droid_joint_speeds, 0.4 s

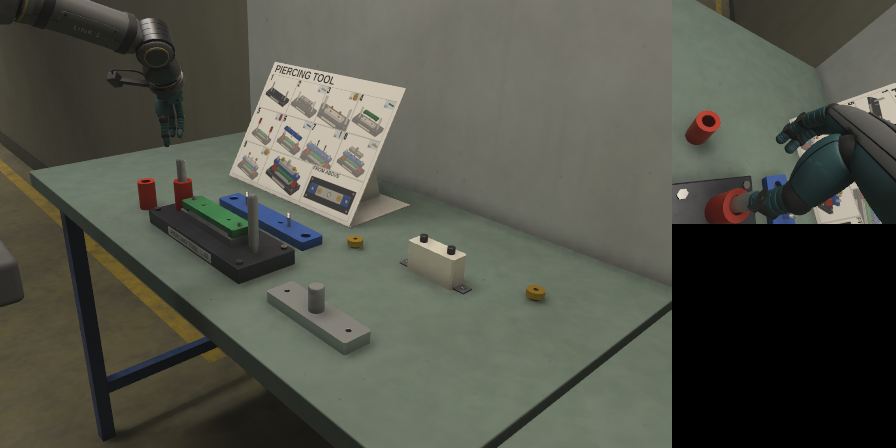R joints 53 19 48 99 23 50 -70, 502 0 176, -1 0 -100, 66 75 -1, 52, tips 13 7 105, 20 72 105, 5 71 105. Torso joints 545. Base. Camera 0 -1093 500, 59 70 -40, 77 -64 2

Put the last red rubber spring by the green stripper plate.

[-0.23, 0.16, 0.08, 0.30, -0.03, -0.40, -0.13, 0.34, 0.000, 0.000, 0.000, 0.000, 0.000, 0.000, 0.000, 0.000, 0.000, 0.000, 0.000, 0.000, 0.000]
